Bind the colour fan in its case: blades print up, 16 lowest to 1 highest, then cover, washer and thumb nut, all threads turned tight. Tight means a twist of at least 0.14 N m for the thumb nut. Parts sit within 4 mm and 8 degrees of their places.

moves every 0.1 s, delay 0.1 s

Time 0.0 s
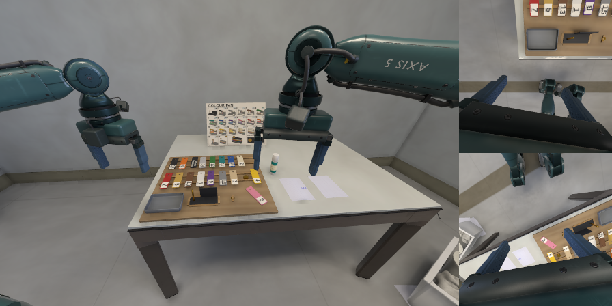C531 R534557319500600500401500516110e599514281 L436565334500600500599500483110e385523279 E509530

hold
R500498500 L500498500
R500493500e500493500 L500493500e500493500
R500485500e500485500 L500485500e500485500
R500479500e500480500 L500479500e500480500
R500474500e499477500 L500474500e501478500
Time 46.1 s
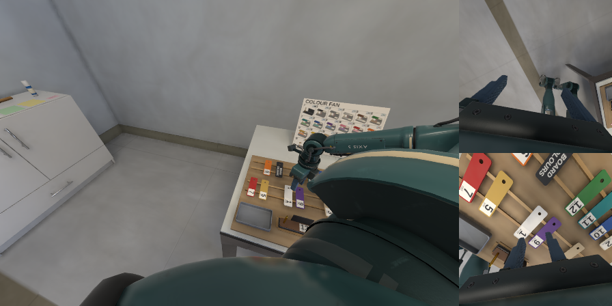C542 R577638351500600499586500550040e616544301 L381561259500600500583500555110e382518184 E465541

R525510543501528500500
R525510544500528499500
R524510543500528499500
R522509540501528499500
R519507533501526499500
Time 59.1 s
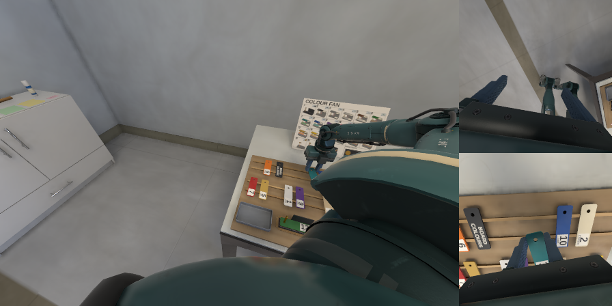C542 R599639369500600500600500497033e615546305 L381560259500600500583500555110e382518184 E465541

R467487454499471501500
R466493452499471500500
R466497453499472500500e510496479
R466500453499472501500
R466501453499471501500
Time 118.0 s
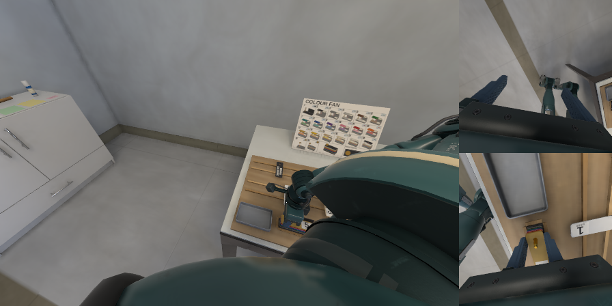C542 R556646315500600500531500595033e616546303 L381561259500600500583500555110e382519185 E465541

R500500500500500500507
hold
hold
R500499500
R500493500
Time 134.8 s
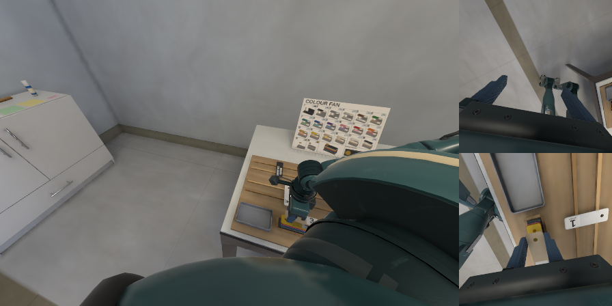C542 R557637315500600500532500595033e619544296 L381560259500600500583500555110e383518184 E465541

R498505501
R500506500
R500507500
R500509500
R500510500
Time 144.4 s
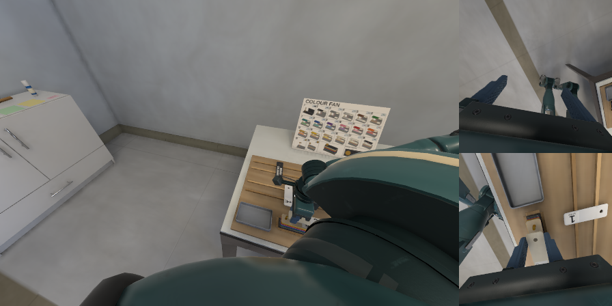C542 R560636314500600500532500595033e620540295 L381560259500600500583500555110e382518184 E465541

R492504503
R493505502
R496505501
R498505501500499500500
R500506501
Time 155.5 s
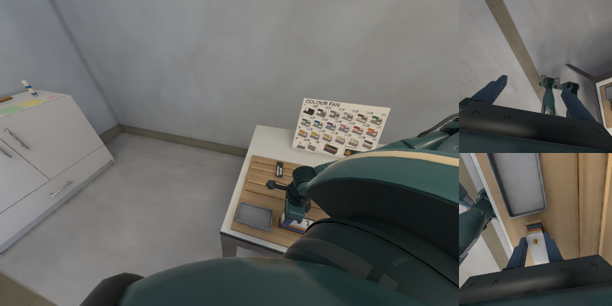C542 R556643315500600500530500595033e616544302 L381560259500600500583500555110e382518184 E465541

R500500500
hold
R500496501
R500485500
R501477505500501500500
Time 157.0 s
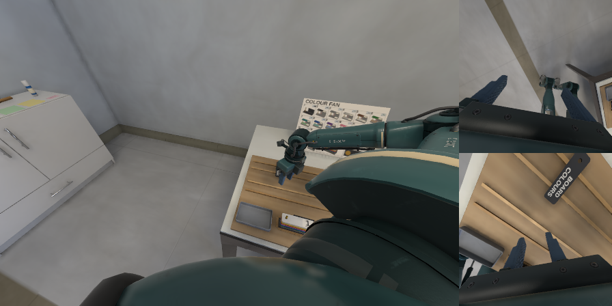C542 R565638359500600499590501544040e610548312 L381560259500600500583500555110e382518184 E465541

R510510551501528500500
R511510550501528500500e475511525
R510510546501529499500e472509525
R508508540501527499500
R507507531501523499500
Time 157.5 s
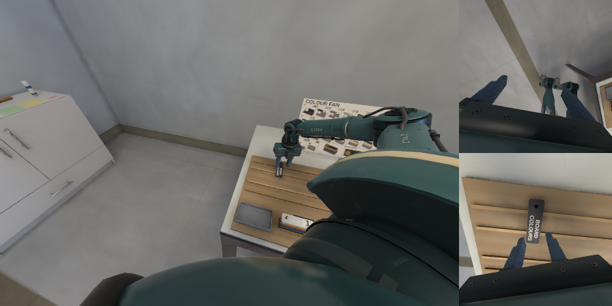C542 R570643385500600499600500491040e596554325 L381561259500600500583500555110e382518184 E465541

R505505521501517499500
R503503512500510499500
R502501505500504500500
hold
R501500501
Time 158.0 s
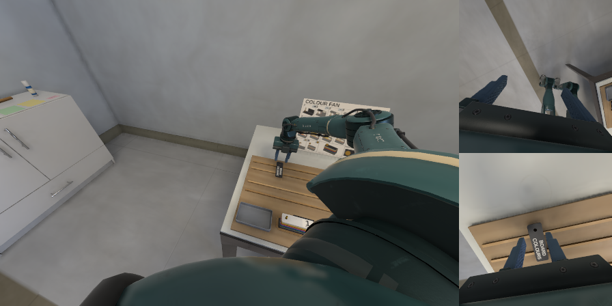C542 R572645393500600499595500469040e591557328 L381561259500600500583500555110e382518184 E465541

hold
hold
hold
R501507502
R501513503
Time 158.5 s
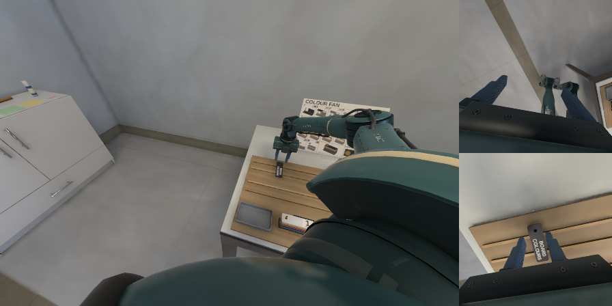C542 R572646394500600500595500469040e590558329 L381561259500600500583500555110e382518184 E465541

R501517503
R501517503
R500512502
R500506500
R500502500
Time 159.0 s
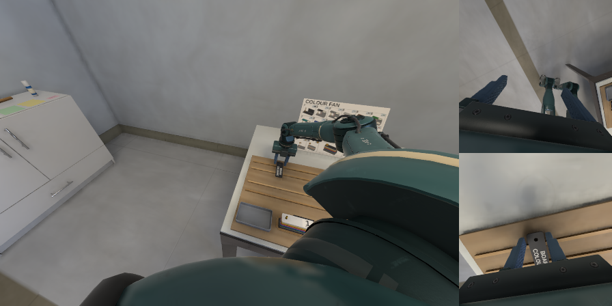C542 R572653395500600500595500469040e586562330 L381561259500600500583500555110e382518184 E465541

hold
hold
R500500500500500500490
hold
hold
hold
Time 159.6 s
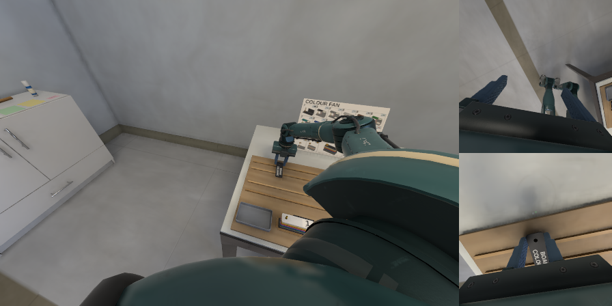C542 R572654395500600500595500469033e585562330 L381561259500600500583500555110e382518184 E465541

hold
R500500500500500500496
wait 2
R500494499
R500487497500499500500
R498478486500494500500
R496473472500488500500
R494472460500481500500
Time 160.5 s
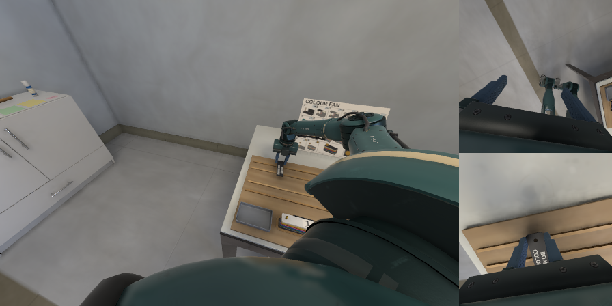C542 R572647391500600500597500476033e595555325 L381561259500600500583500555110e382518184 E465541

R493475453499474500500
R492482448499472500500
R491488445499471501500
R491493444499471501500
R491496444499471500500
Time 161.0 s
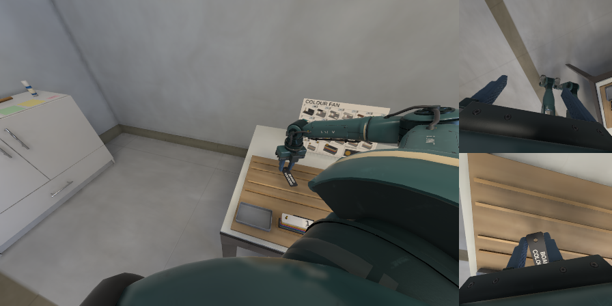C542 R568636364500600501597500524033e611547309 L381561259500600500583500555110e382518184 E465541

R491499443499471500500
R492501444498471500500e515494478
R492501444499472500500e511495479
R491500445499472501500e510494480
R492501449499472501500
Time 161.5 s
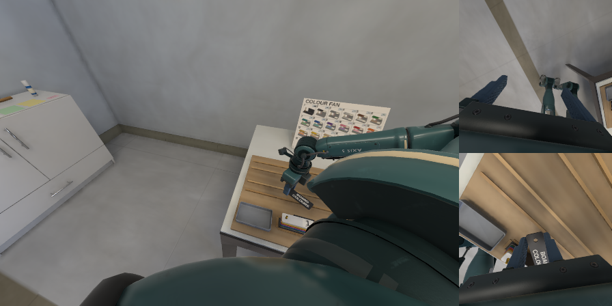C542 R563635334500600501571499570033e619542297 L381560259500600500583500555110e382518184 E465541

R493501456499472500500
R495500466499476500500
R496500476500482500500
R498500486500489500500
R500501493499495500500
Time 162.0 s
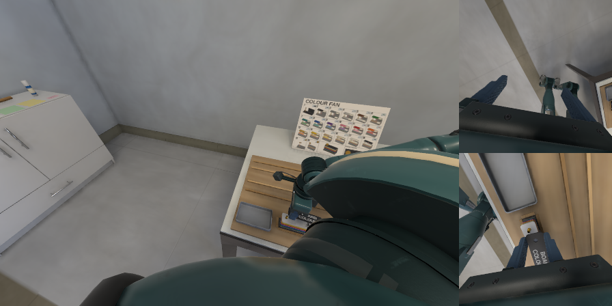C542 R560636315500600500535500594033e620540294 L381560259500600500583500555110e382518185 E465541

R500501498
R500500500500500500500
hold
hold
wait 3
R496501501
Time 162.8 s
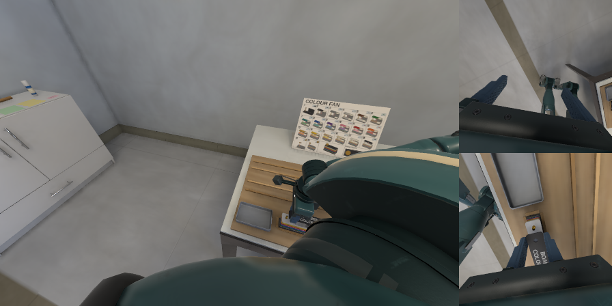C542 R560636314500600500532500595033e620539294 L381560259500600500583500555110e382518184 E465541

R492503503
R491504503
R492505502500501500500
R495505501
R498505501
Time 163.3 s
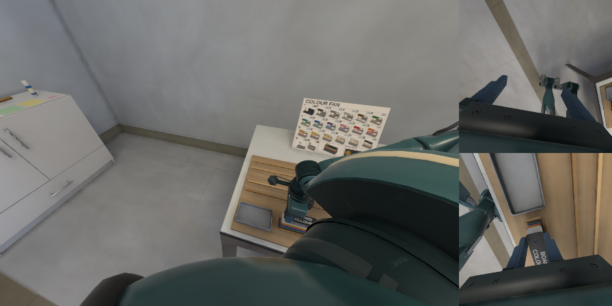C542 R556638315500600500533500594033e618542299 L381560259500600500583500555110e382518184 E465541

R500506500
R500507500
R500508500500499500500
R500508500500498500500
hold
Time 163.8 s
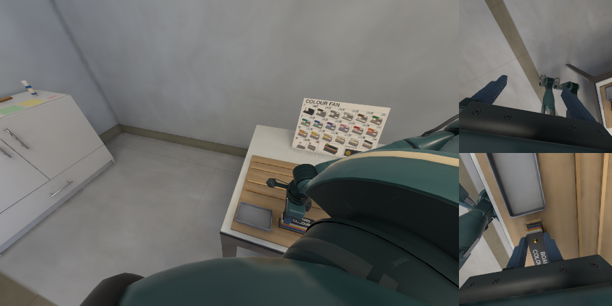C542 R556642315500600500532500595033e616544301 L381560259500600500583500555110e382518184 E465541

hold
hold
R500500500500500500510
R500500500500500500507
hold
hold
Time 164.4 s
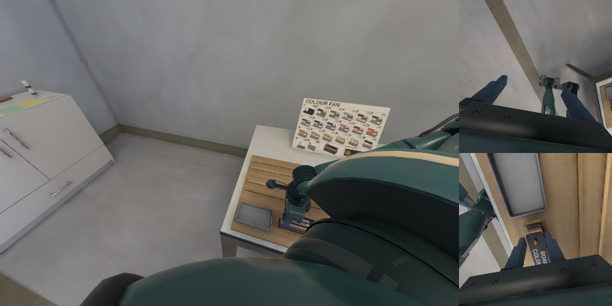C542 R556642315500600500531500595040e616544302 L381560259500600500583500555110e382518184 E465541

R500494500
R500484500
R504478499500503500500
R512480497500509500500
R519486494500517500483e512489469
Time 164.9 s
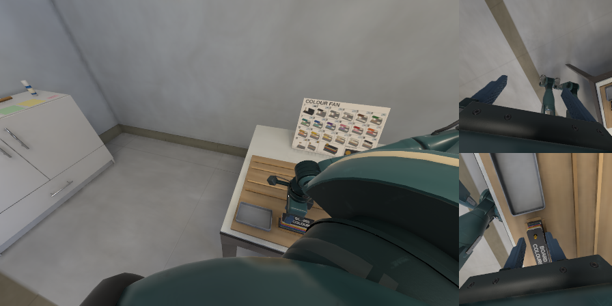C542 R557635315500600500535500594040e620540295 L381560259500600500583500555110e382518184 E465541

R524492493500524500500e511490466
R526497492500528500500e509489467
R526500492500529500500e507489469
R527501491500529500500e505490469
R527501492500529500500e504491469
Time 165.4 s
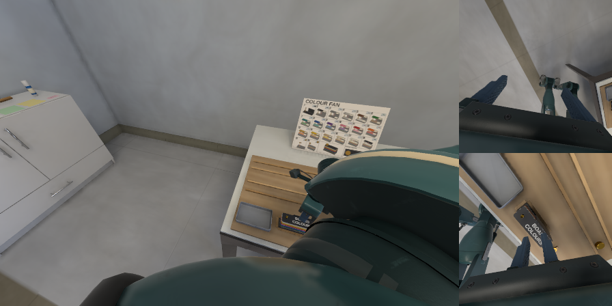C542 R571632311500600500574500567023e624534276 L381560259500600500583500555110e382518184 E465541

R526502492500529500500e502493471
R526504492500529500500e501495473
R525508493500529500500e501498477
R523513493500529500500e500502485
R520518494500528499500e501507491
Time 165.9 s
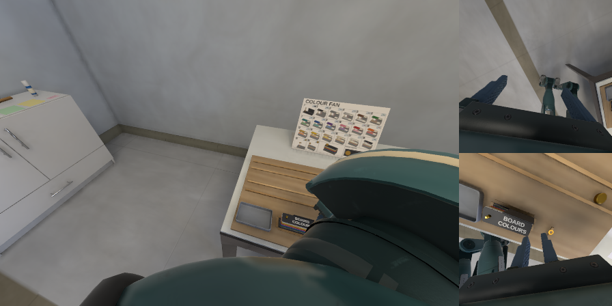C542 R585635306499600500598500518023e625532263 L381560259500600500583500555110e382518184 E465541

R517521495500528499500e502512493
R514522495500526500500e502514494
R512521496500522500500
R508516497500515500500
R504508499500508500500
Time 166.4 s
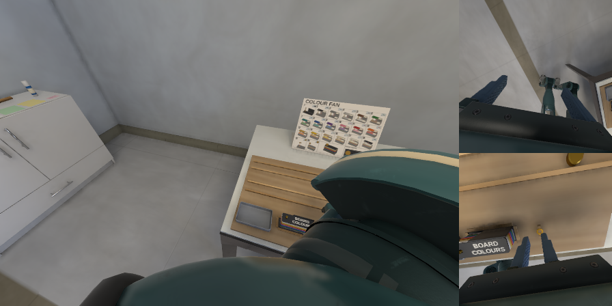C542 R593646304500600500596500471023e626539261 L381560259500600500583500555110e382518184 E465541

hold
R500501500
R500500500500500500500
R500500500
hold
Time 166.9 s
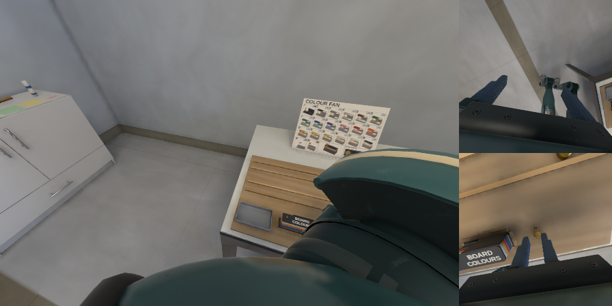C542 R594648304500600500594500467023e626539261 L381560259500600500583500555110e382518184 E465541

hold
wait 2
R501505499
R502510499
R502512499
R501511499
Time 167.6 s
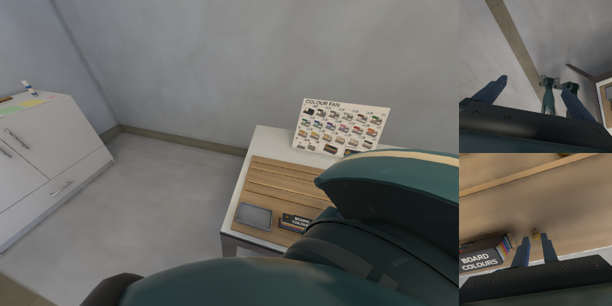C542 R594651303500600500594500467023e626541262 L381560259500600500583500555110e382518184 E465541

R501507499
R501503501
R500502500
hold
R500500500
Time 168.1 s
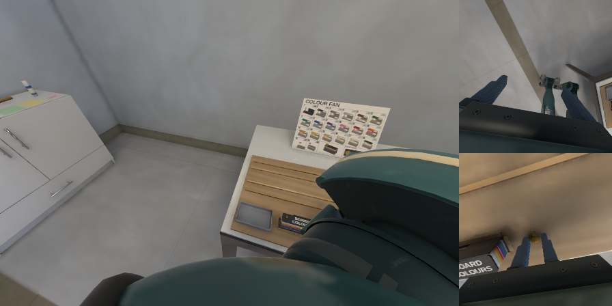C542 R595654303500600500594500467023e626542264 L381560259500600500583500555110e382518184 E465541

R500499500500500500489
hold
R500500500
hold
hold
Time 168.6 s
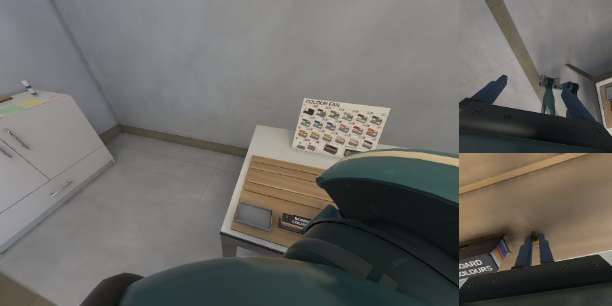C542 R595653303500600500594500467014e626542264 L381560259500600500583500555110e382518184 E465541

hold
R500494500
R500487500500499500500
R499479500500494500500
R498475501500488500500e498483491
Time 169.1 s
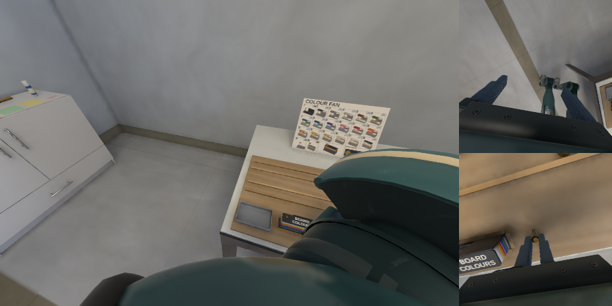C542 R594648303500600500596500471014e626538262 L381560259500600500583500555110e382518184 E465541

R494476502500480500500e498483495
R489479504500474500500e498485503
R483484506500471500500e498491512
R478488507500471500500
R475492507500471500500
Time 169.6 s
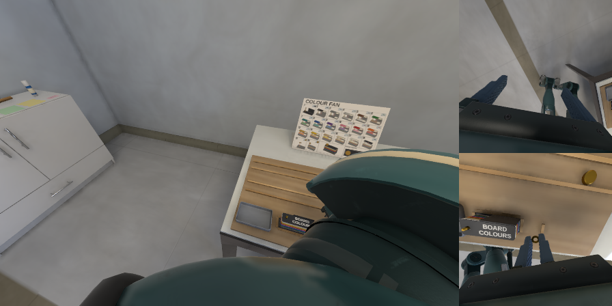C542 R587637306500600500599500517014e625531264 L381560259500600500583500555110e382518184 E465541

R475495507500471500500
R475497508500471500500
R475498508500472500500e498507526
R474499508500472500500e497510527
R474500508500471500500e496511528
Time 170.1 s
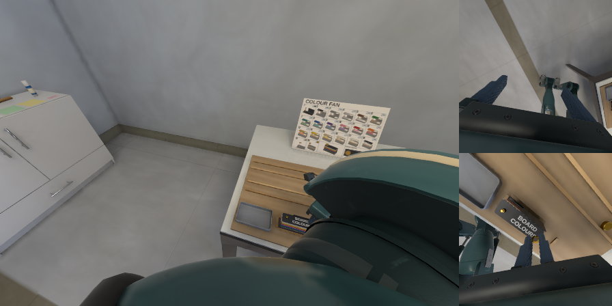C542 R573636310500600500575500566014e624534279 L381560259500600500583500555110e382518184 E465541

R475501508500471500500e494510529
R475500509500473500500e493511528
R477500507500476500500
R480501506500482500500
R487501504500489500500
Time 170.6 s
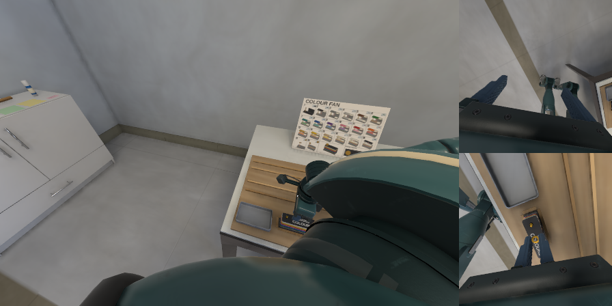C542 R560636314500600500537500593014e620540294 L381560259500600500583500555110e382518184 E465541

R494500502500495500500
hold
hold
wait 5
R498502501
R496503501
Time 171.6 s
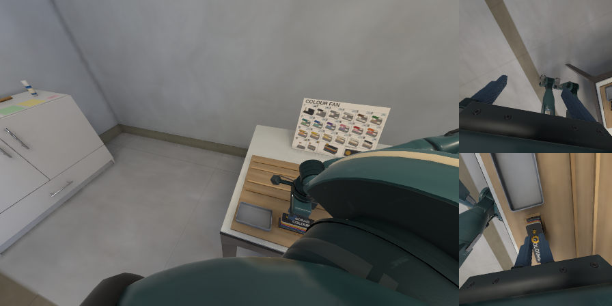C542 R558636314500600500532500595014e619541296 L381560259500600500583500555110e382518184 E465541

R495504501
R496505501
R498505501500499500500
R499505500
R500506500
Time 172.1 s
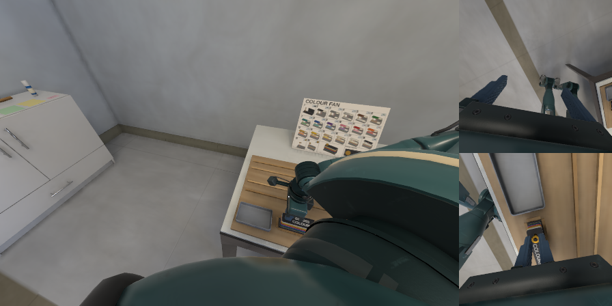C542 R556638315500600500532500595014e618543299 L381560259500600500583500555110e382518184 E465541

R500507500
R500506500
R500505500
R500503500
hold
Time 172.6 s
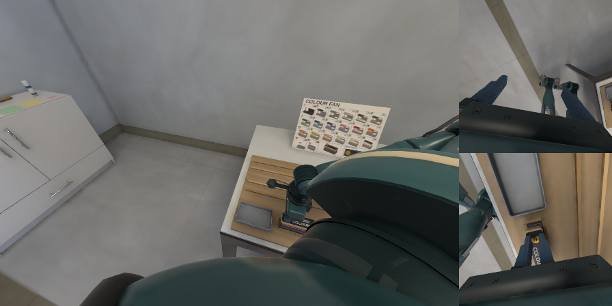C542 R556642315500600500532500595014e617543301 L381560259500600500583500555110e382518184 E465541

hold
R500500500500500500506
hold
hold
hold
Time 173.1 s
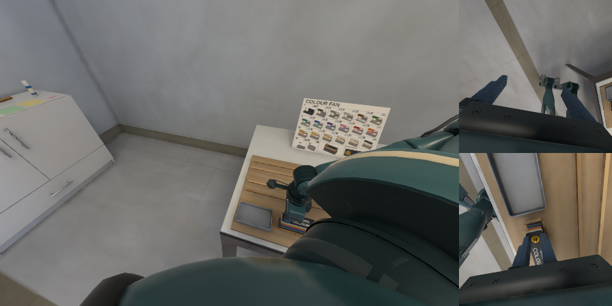C542 R556642315500600500532500595020e617543301 L381560259500600500583500555110e382518184 E465541

R500499500
R500490500
R502481500500501500500
R513481503500506500500
R526486506500513500513
R536493508500521500500e513487463
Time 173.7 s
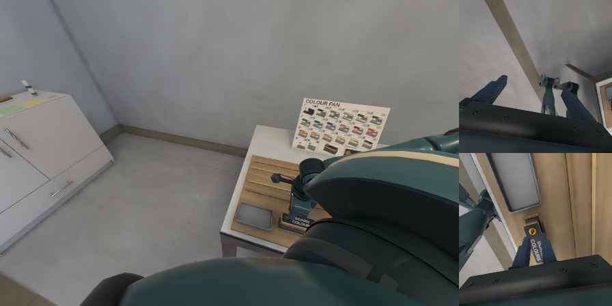C542 R562634316500600500541500591023e621538291 L381560259500600500583500555110e382518184 E465541

R541499509500526500500
R543503510500528500500
R543505509500529500500
R542507509500529500500
R542509509500529500500e503499484
